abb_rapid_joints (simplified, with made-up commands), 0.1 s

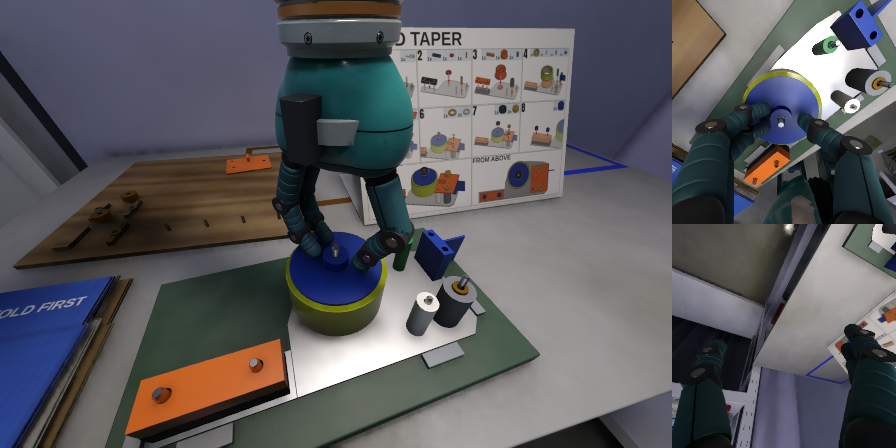R joints 96 86 -66 141 93 -91 8, 344 -250 275, 32 -12 -94, 35 94 0, 126, tips 0 -75 146, 12 74 147, -12 74 147. L joints 72 50 -68 128 -103 91 -3, 316 107 102, 2 0 -100, -9 -100 0, 30, tips 0 24 146, 12 -23 147, -12 -23 146. Torso joints 488. Base. Head 28 40. Camera 183 40 255, 68 36 -64, 47 -88 0
T_ROB_R: MoveAbsJ [95.9,85.8,-66.4,141.0,92.6,-90.8,7.8], v10, fine, tool0;
T_ROB_R: g_MoveTo 126.1;
T_ROB_R: Set_thumb [0.0,-74.9,145.6];
T_ROB_R: Set_index [11.5,73.6,146.7];
T_ROB_R: Set_middle [-11.5,73.6,146.7];
T_ROB_L: MoveAbsJ [72.4,50.0,-68.1,128.3,-102.5,91.4,-3.3], v10, fine, tool0;
T_ROB_L: g_MoveTo 29.5;
T_ROB_L: Set_thumb [0.0,23.8,145.8];
T_ROB_L: Set_index [11.5,-23.0,146.8];
T_ROB_L: Set_middle [-11.5,-22.6,146.3];
Set_torso [487.7];
Set_base [0.0,0.0,0.0];
Set_head [27.9,39.9];

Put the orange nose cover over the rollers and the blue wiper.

T_ROB_L: MoveAbsJ [73.7,50.5,-66.5,128.6,-99.7,92.2,-3.3], v80, fine, tool0;
T_ROB_L: g_MoveTo 29.0;
T_ROB_L: Set_thumb [0.0,23.6,145.8];
T_ROB_L: Set_index [11.5,-23.1,146.7];
T_ROB_L: Set_middle [-11.5,-22.3,146.3];
Set_base [-0.1,0.0,0.0];
